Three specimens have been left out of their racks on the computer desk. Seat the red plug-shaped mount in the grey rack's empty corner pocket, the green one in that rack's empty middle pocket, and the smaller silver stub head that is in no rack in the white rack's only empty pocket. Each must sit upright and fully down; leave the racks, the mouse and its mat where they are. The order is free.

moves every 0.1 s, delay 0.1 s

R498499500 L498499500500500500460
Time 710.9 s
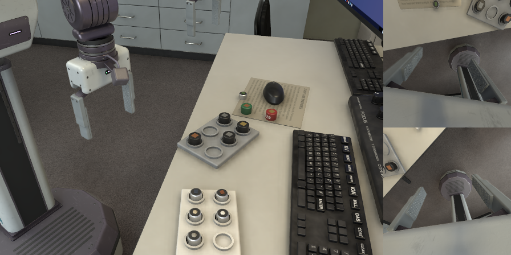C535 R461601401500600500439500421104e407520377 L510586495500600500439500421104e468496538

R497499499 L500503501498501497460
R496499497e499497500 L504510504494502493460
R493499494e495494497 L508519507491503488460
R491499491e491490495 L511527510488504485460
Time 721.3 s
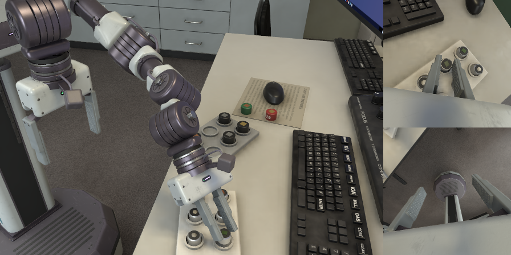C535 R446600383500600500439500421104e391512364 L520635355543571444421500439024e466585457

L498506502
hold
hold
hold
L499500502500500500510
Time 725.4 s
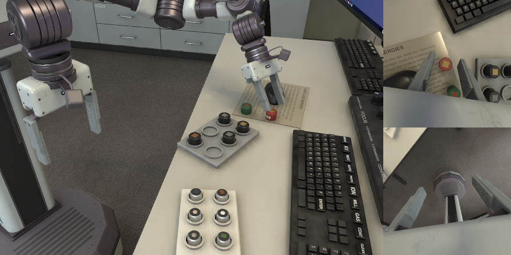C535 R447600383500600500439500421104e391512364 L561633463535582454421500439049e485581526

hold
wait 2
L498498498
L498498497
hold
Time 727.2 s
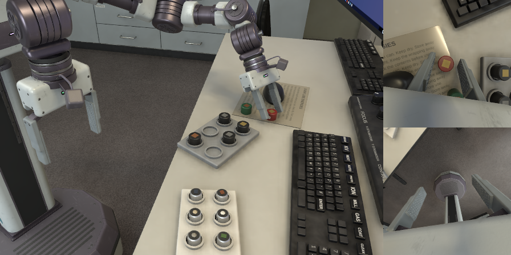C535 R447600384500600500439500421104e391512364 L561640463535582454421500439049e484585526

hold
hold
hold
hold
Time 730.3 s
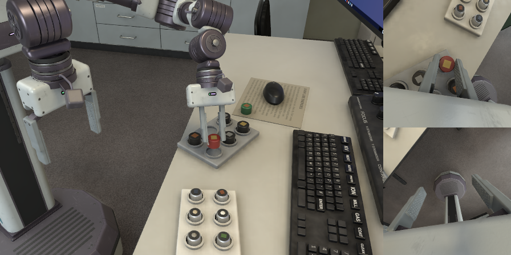C535 R447600384500600500439500421104e391512364 L516630419508582443401500486031e488579514

L499511503
L499511501
L499509501
L499507500
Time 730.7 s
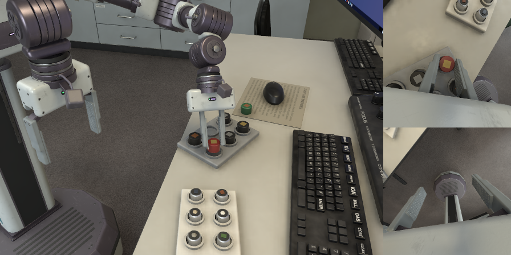C535 R447600384500600500439500421104e391512364 L516635420508582443401500486031e487581515

L498506500
hold
hold
hold
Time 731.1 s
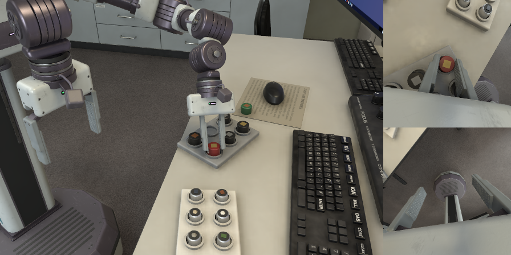C535 R447600384500600500439500421104e391512364 L516637420508582443401500486031e486582515

hold
L499500500500501500510
L499499500
hold
hold
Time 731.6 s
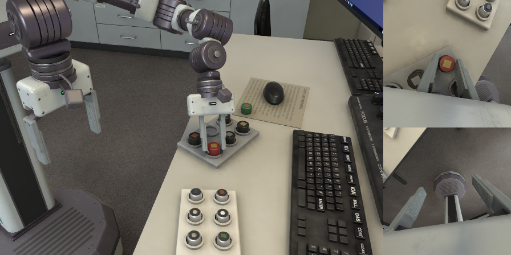C535 R447600384500600500439500421104e391512364 L516637420507582443401500487038e486582515

R498499500 L498498500
hold
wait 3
L499488501
L501478505501499500508
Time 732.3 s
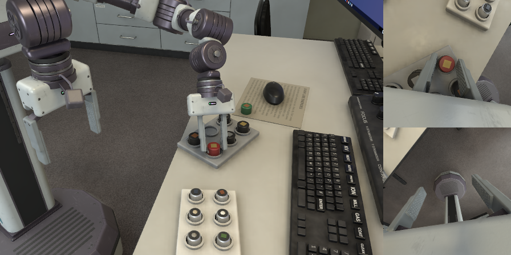C535 R447600383500600500439500421104e391512364 L516637420507582443401500487041e486582515

L509473519502496500500
L518477536504494500500e506476518
L524483548505493501500e505474524
L527489552505493501500e503477524
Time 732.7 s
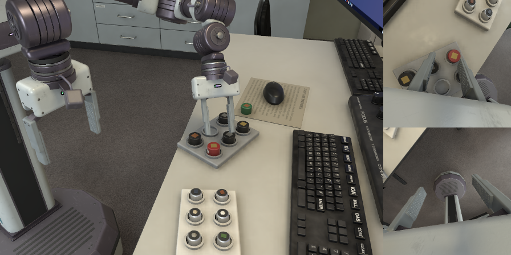C535 R446600383500600500439500421104e391512364 L521628429511584447402500481049e488576519

L526494552505493501500e500480525
L526497553505493501500e499481524
L527499553505493501500e499485519
L527503552506493502500e498490513
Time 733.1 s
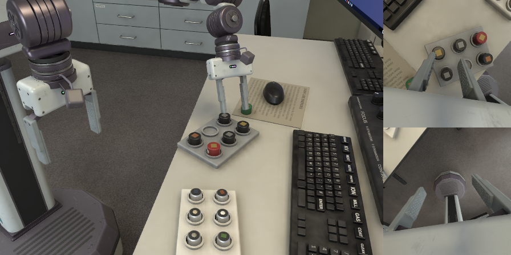C535 R447600384500600500439500421104e391512364 L532626450514587453404500472049e488567531

L525508549506493502500e498493509
L522512543505493501500
L514515530504495501500
L507515517
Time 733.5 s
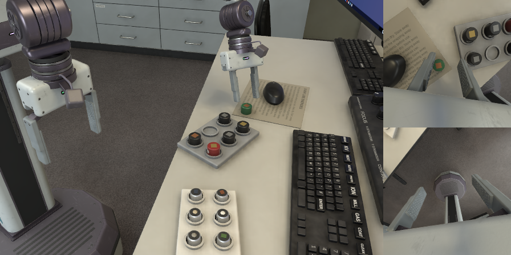C535 R447600384500600500439500421104e391512364 L542630468516591461407500463049e487564536

L501510506501499500500
hold
hold
hold
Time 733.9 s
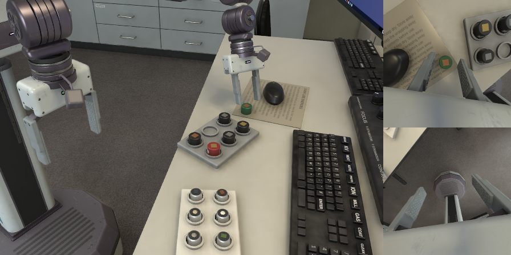C535 R447600383500600500439500421104e391512364 L543634471516591462408500462049e487565537

L498506500
L498514500
L497517500
L498513500
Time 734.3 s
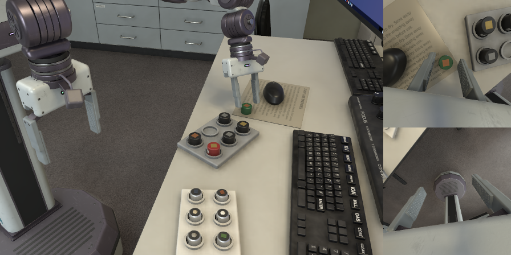C535 R446600384500600500439500421104e391512364 L543637471516591462408500462049e487566537

L498508500
hold
hold
L498499500
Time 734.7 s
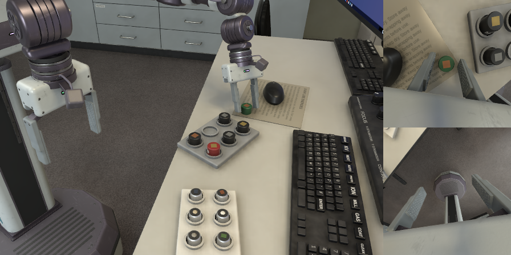C535 R447600384500600500439500421104e391512364 L543640471516591462408500462049e486568537

L498499500500500500474
hold
L499499500
hold
hold
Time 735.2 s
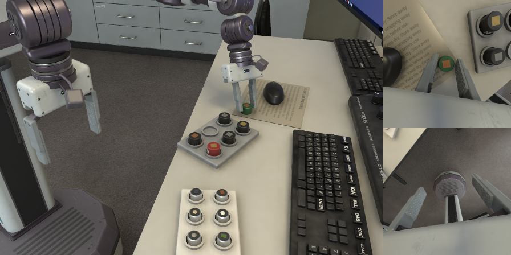C535 R447600384500600500439500421104e391512364 L543640471516591462408500462032e486568537

hold
hold
hold
hold
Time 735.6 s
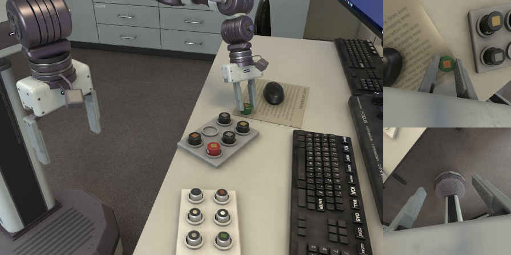C535 R447600384500600500439500421104e391512364 L543640471516591462408500462031e486568537

hold
L498488500
L497477498
L490465490500502499500
L479462481500506500500e505481495
L469468471500508500500e506478493
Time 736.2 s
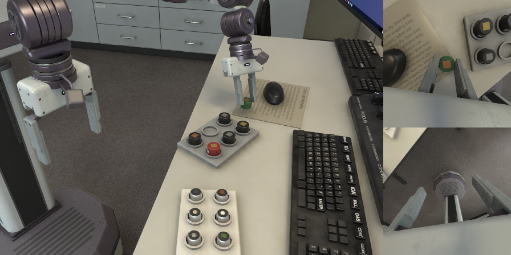C535 R447600384500600500439500421104e391512364 L542634470516591462407500462031e487566537

L463479464500509500500e506480490
L458491459500510500500e506489485
L458498459500510500500
L460505460500510501500
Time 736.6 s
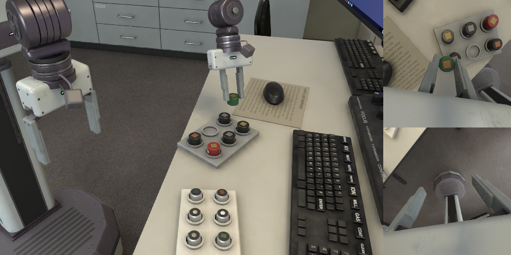C535 R446600383500600500439500421104e391512364 L529625457512591461404501473031e488558535

L465509465500509501500
L475513476500507500500
L485514487
L493509496
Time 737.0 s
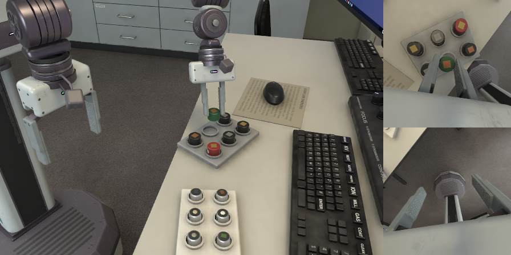C535 R447600383500600500439500421104e391512364 L516628443506591460401500485031e490561527

hold
hold
hold
L499498500500501500500
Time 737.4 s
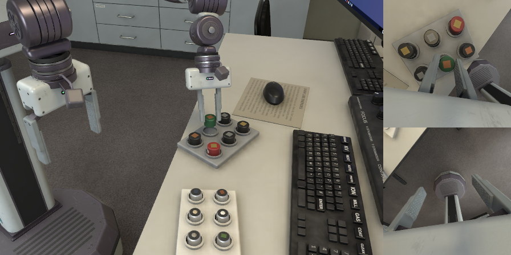C535 R447600384500600500439500421104e391512364 L515631442506591460401500486031e490563527

hold
L499499500500500500500
L499503500
L499509501
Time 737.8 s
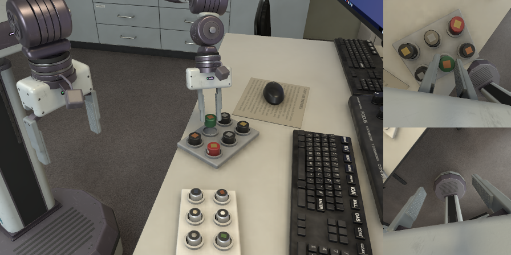C535 R447600383500600500439500421104e391512364 L515631442506591460401500487031e490563527

L499513501
L499513501
L498511500
L498508500
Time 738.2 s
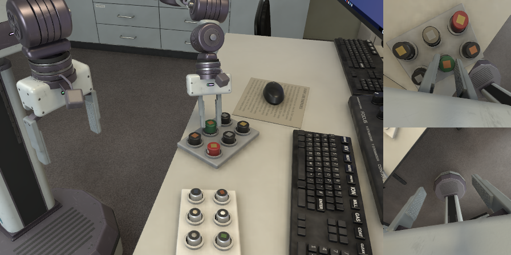C535 R447600384500600500439500421104e391512364 L515636442506591460401500487031e490565527

L498504500
hold
hold
hold
L499500500500500500510
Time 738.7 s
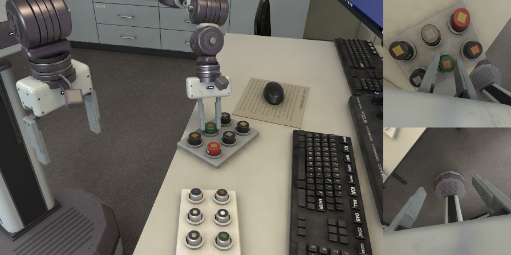C535 R446600383500600500439500421104e391512364 L515638442506591460401500486031e489566527

hold
L499499500
L498498500
hold
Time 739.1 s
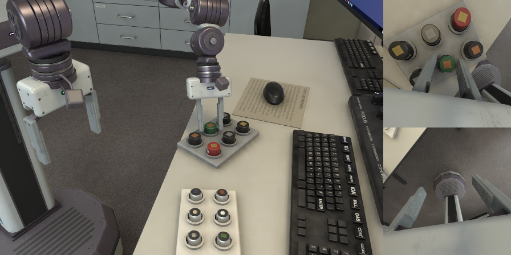C535 R447600384500600500439500421104e391512364 L515638442506591460401500486041e489566527

hold
hold
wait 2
L499491500
L499481500
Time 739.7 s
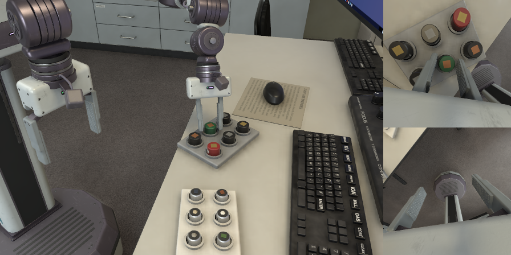C535 R447600384500600500439500421104e391512364 L515638442506591460401500486041e489566527

L499468502
L500461505500500500540e504475500
L502460510500500500540e503472504
L504464515500500500540e501471509
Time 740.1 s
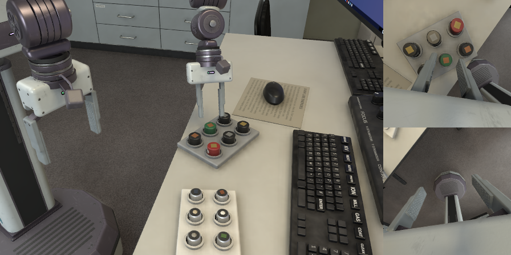C535 R447600383500600500439500421104e391512364 L515626443506591459401500486046e490561528

L504475516501501500540e499479508
L503485513e500486505
L501493507500500500500
hold
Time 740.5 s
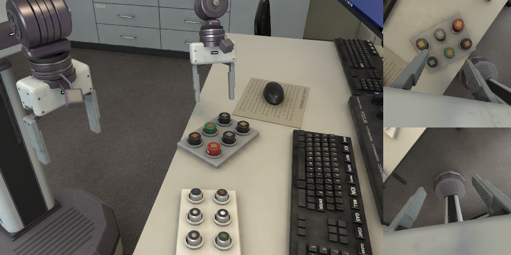C535 R447600384500600500439500421104e391512364 L517617449506591460401500487081e490552532

hold
hold
hold
hold
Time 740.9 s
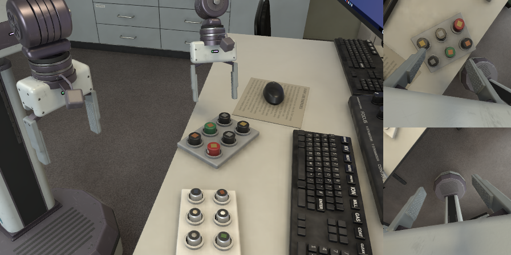C535 R447600383500600500439500421104e391512364 L517617449506591460401500487090e489551533

hold
hold
hold
hold
